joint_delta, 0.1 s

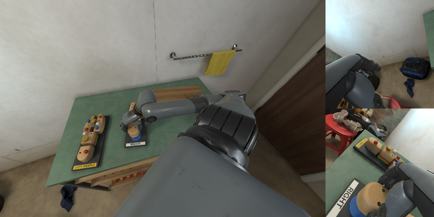R joints -10 67 -18 142 50 -56 8, 410 -197 101, -1 -1 -100, 73 69 -1, 52, tips 17 11 124, 27 80 125, 6 79 125, -13 42 56. L joints -10 63 45 133 75 -98 20, 415 443 356, 0 0 -100, -100 0 0, 96, tips 17 13 122, 29 -106 123, 6 -107 125, -18 -107 121. Torso joints 659. Base. Head -52 50. Camera 98 -60 630, 39 -51 -77, -79 -61 0

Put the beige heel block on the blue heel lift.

R497479464473465523486485t502520498i499489499m500491498r500501500 L500500500500500500500500 B500500500
